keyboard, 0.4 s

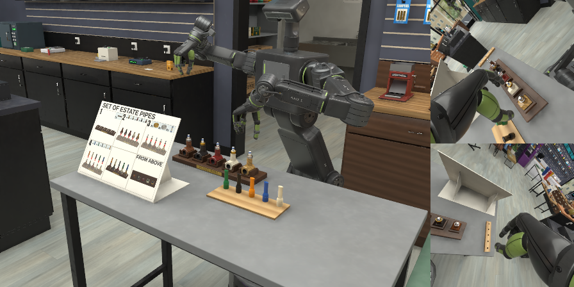R -131 289 1751, 0 100 0, -83 0 -56, 6, tips 15 32 124, 15 62 125, 7 44 74, -10 40 66, -21 39 59. L 123 453 1390, 1 100 0, 60 -1 -80, 70, tips 15 -5 124, 23 -89 125, 7 -91 125, -10 -41 66, -21 -39 60. Base. Camera 642, 0 34 94, 100 -1 0

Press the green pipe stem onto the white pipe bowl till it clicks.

R> a1 x1 L> a29 f24 s32 e15 x34 thumb 0 -9 0 index 0 12 0 middle 0 14 0
